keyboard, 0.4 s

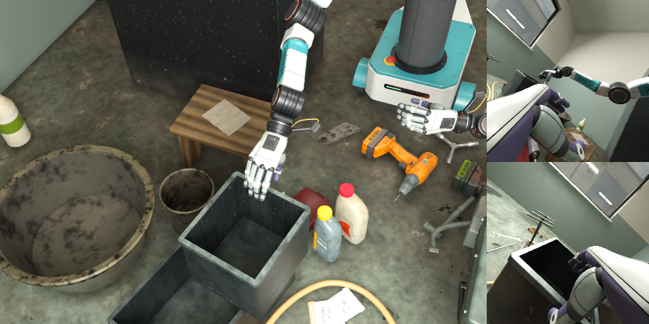R -20 1146 857, -14 95 -29, -42 -32 -85, 83, tips 15 0 122, 21 101 120, 4 95 123, -12 96 120, -28 96 101. L 391 1176 1150, -73 10 68, 65 38 65, 66, tips 15 -8 122, 21 -90 122, 4 -88 123, -12 -88 120, -28 -89 104. Camera 1583, -6 77 63, 100 7 0

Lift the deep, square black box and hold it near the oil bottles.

R> d2 f65 w2 x8 thumb 0 4 0 middle 0 -6 0 ring 0 -5 0 little 0 -3 1 L> a10 r28 w12 k14 e2 l3 x6 thumb 0 2 0 index 0 3 0 middle 0 5 0
